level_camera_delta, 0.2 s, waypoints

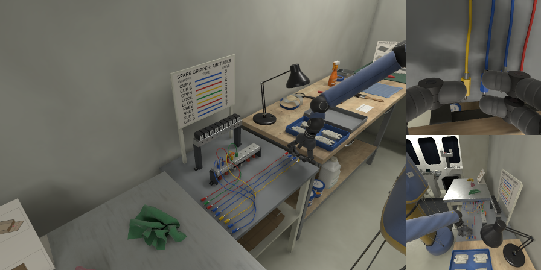R 497 902 1097, -14 97 19, -60 -24 76, 15, tips 0 -19 158, 15 18 160, -15 18 160. Base. Camera 941, -4 54 84, 100 7 0

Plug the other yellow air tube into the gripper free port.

R501525502500500501501t500499500i500501500m500500500 B500500500
